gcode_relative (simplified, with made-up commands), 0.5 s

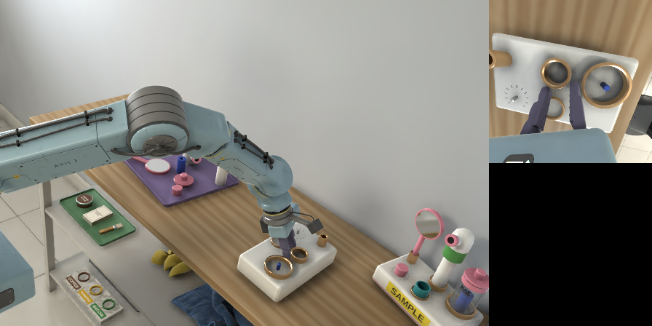R 646 -378 70, 15 -39 -91, -94 -35 -1, 30. Base. Camera -111 -779 818, 67 51 -53, 68 -72 17

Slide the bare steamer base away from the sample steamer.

G91 G1 X5.2 Y-16.9 Z38.3 A15.5 B5.1 C-16.5 S37.3
M100 (base) 0.3 0.0 0.0
